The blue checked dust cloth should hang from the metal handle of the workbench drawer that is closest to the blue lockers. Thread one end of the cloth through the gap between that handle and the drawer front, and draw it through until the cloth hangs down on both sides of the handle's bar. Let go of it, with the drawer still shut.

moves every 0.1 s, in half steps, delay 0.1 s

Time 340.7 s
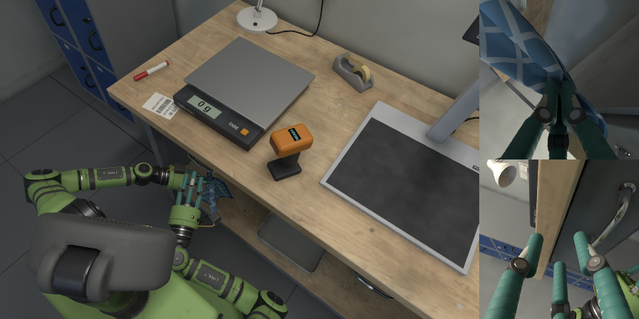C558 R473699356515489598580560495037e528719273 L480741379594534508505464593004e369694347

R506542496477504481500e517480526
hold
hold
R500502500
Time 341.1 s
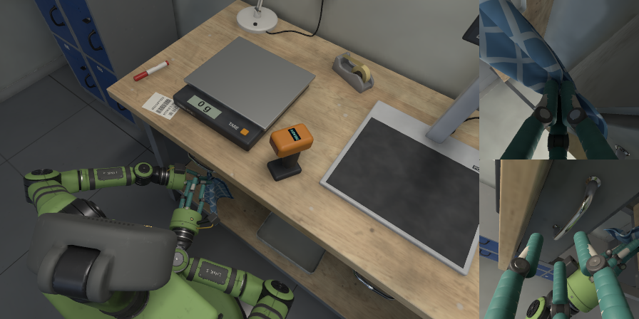C558 R474706355516500599585550486037e530717277 L480741379594534508505464593004e369694347

hold
hold
R500498510500502500500 L488472510500490500500
R501494520500504500500 L478446519500480500500
R501492530500506500500 L475426521500478500500
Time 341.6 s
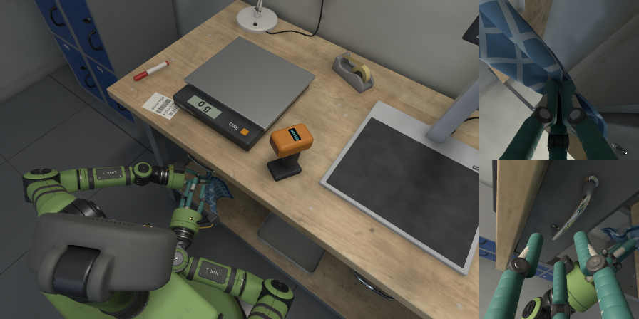C558 R474706357517500599585550485037e529717277 L479738381593534512501464593004e367690348

R499492532500508500500 L482426514498482500500
R501492532500508500500 L492434508500490496500
R501492532500508500500 L500442502500496492500
R501492530500508500500 L504452498502500486500
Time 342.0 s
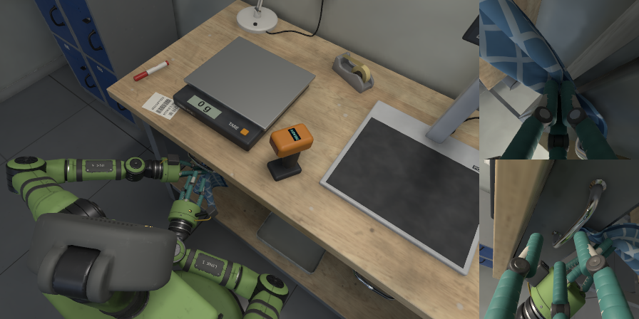C558 R474705362521500598585550482037e526716281 L477726382592533519493465593004e363681349

R499492532500508500500 L504456496504500484500
R501492532500508500500 L504460496504500482500
R499492530498508500500 L504462496504498484500
R501494520 L504474496504500488500
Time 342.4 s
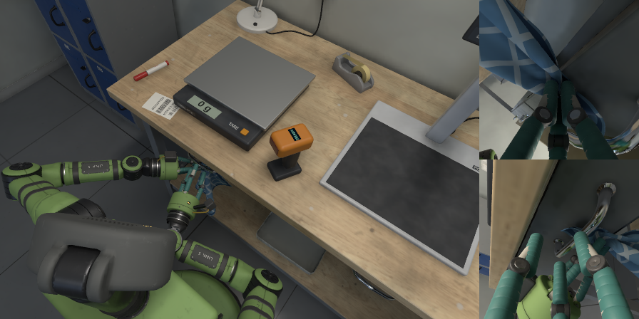C558 R474703368527500596583550477037e522715284 L477718382595523520490464593004e361685345

L502486498
hold
hold
hold
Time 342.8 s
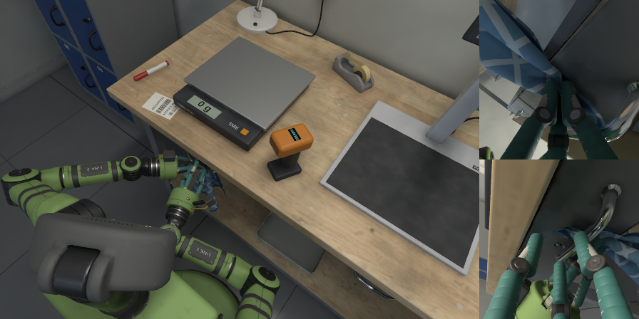C558 R474703369527501596583550476037e521715285 L478717381596521520489463592004e361686343

hold
hold
hold
hold
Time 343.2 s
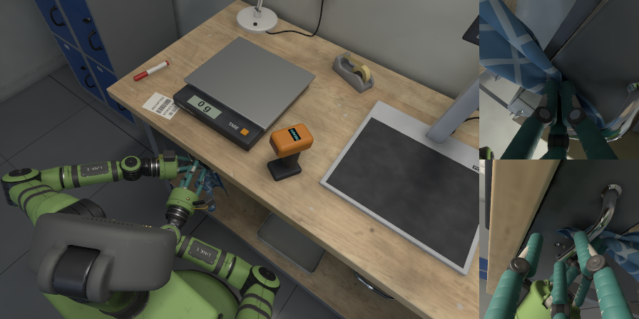C558 R474703369527501596583550476037e521715285 L478717381596521520489463592004e361687343

hold
hold
hold
hold
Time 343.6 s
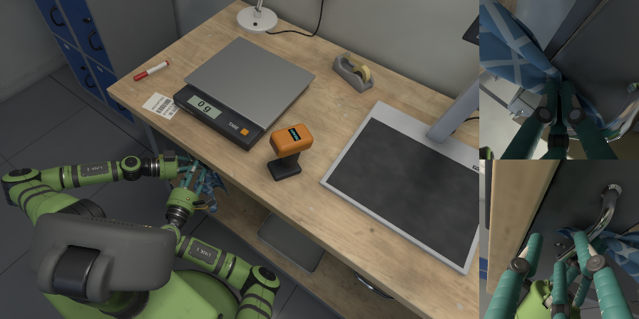C558 R474703369527501596583550476037e521715285 L478717381596521520489463592004e361686343

hold
hold
R507500528
R511500556
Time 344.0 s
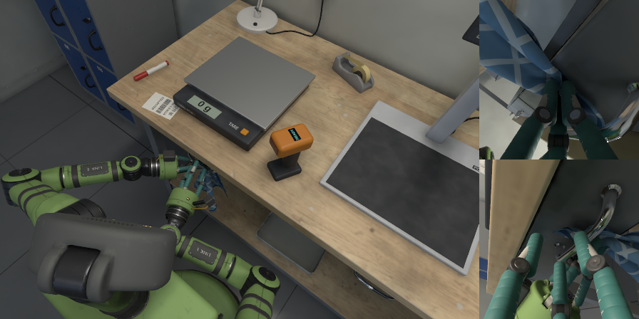C558 R474703370527501596583550476037e521714285 L478717381596521520489463592004e361686343

R516500572
R516502568500500500487
R511504544
R507506522500500500475
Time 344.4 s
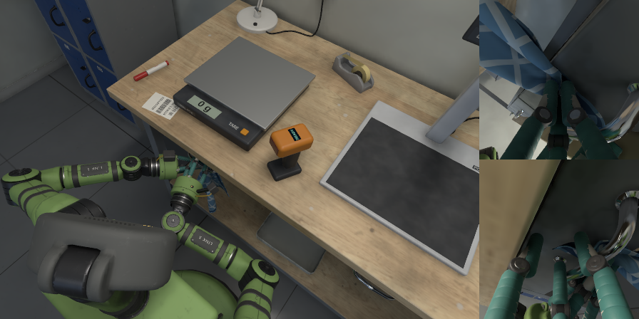C558 R477703381528500596583550476025e520711289 L478717381596521520489463592004e361686343

R502508506
R502508502500500500494
R500508500500500500494
R500508500
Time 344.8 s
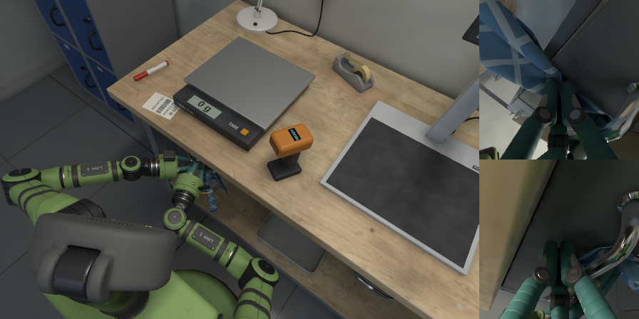C558 R477704381528500596583550476004e520711289 L478717381596521520489463592004e361686343

hold
hold
hold
L498502498500500500510
L498504496500500500519
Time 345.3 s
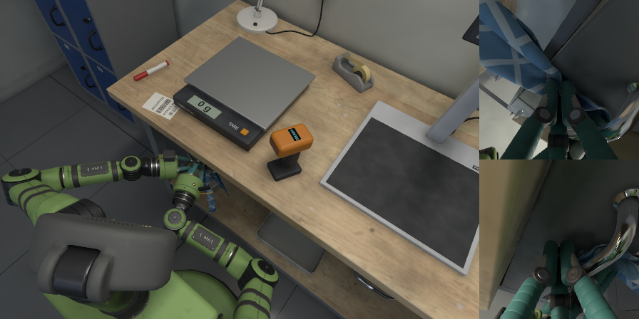C558 R477705381528500596583550476004e520712289 L478717381596521520489463592004e361687343

L496508494
L490510496
L460510493
R498500494 L424508492498500500505
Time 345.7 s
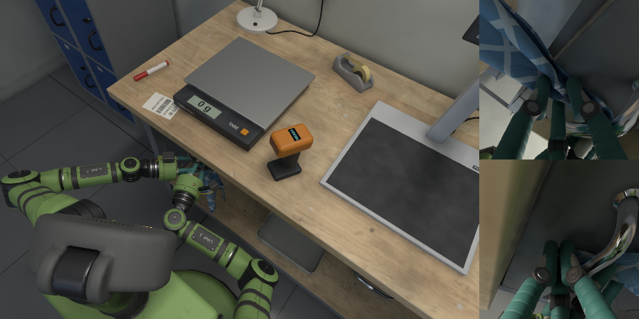C558 R477705381528500596583550476004e520712289 L476719380596521520489463592023e360688340

R487496466e502504494 L400508499
R474494435 L392514507500502500504e468508411
R466504417496498502500 L394522515500504500500
R464518415488498502500 L396526517500506500504
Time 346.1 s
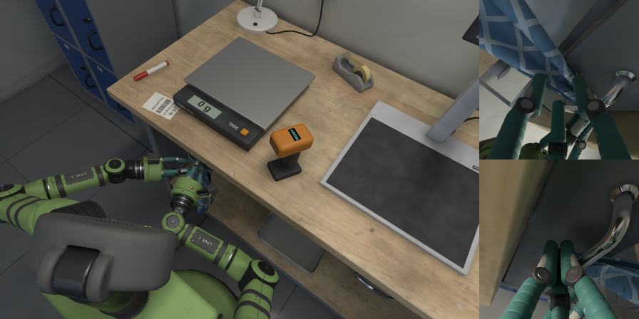C558 R474705373527501596583550476004e520713286 L458721381596521519490463593033e354688326

R466544421476494507500 L396526519500506500500
R470568431466492507500 L396526519500506498504
R477586447460492509500 L396526519500506498500
R479594465458492509500 L404526519500506498500
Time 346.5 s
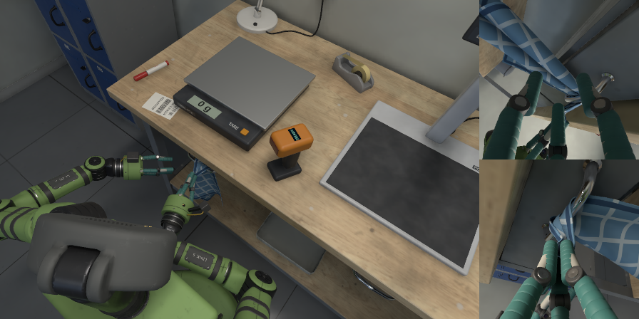C558 R469712362524515596582549472004e519719280 L443725384596521516493463593041e352689319

R488598486462496509500 L432518514
R494598506466500509500 L464510509
R501600520470502509500 L488502502500502500500
R503598530472504507500
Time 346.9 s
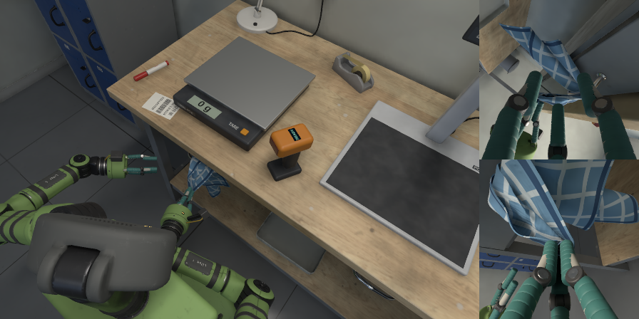C558 R467728360521536591581546463004e516721277 L432728386597521514495464593041e353690318

R505600532472504507500e484496508 L500500500
R505594530472504507500
R503566522
hold
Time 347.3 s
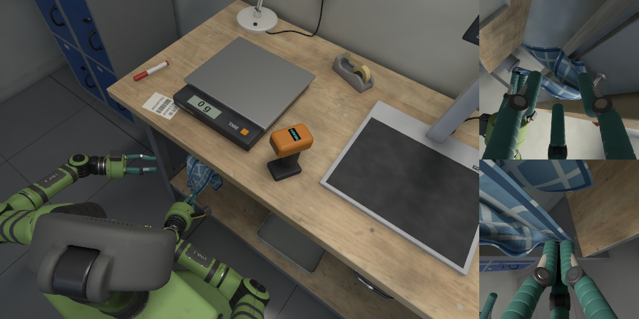C558 R468745365521551584578543454004e513720279 L432728386597521513495464593041e353690318

hold
R500502500
hold
hold
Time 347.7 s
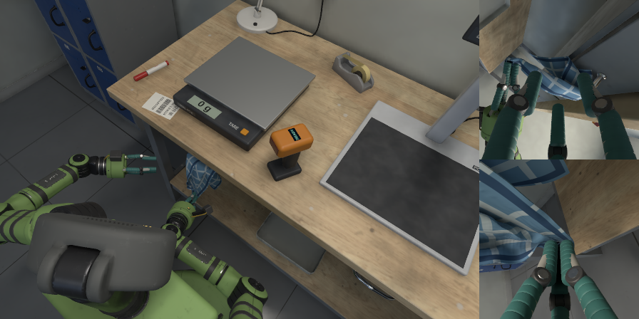C558 R468747366521553582578543453004e513720279 L432728386597521513495464593041e353690318

hold
hold
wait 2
R500500500498500500500
hold
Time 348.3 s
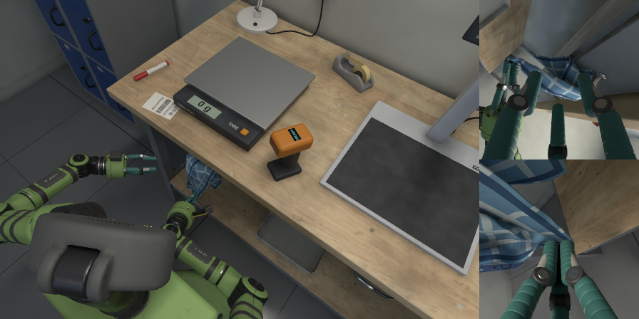C558 R468748366521553582578543453004e513720279 L432728386597521513495464593041e353690318

hold
hold
R500498500500500500514
hold
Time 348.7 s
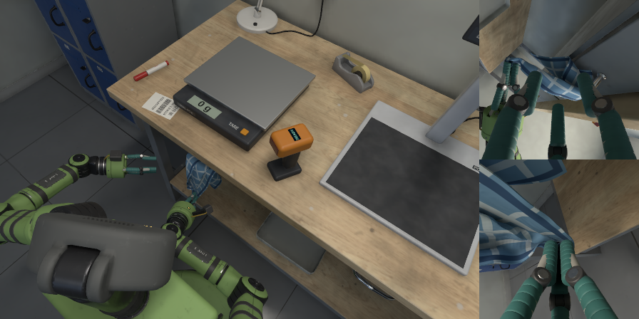C558 R468748366521553582578542453004e513720279 L432728386597521513495464593041e353690318

hold
hold
R500500500500500500519
hold
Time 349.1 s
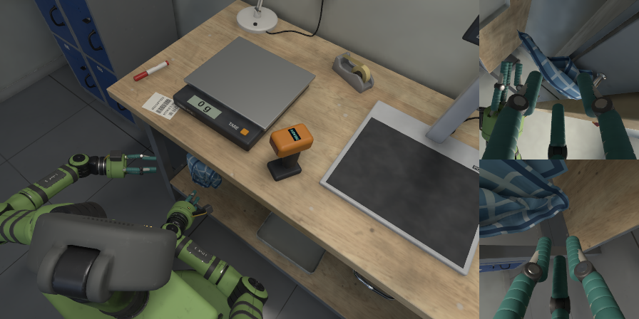C558 R468747366521553582577542453021e513720279 L432728386597521513495464593041e353690318

hold
hold
R498498484500500500504
R495492452
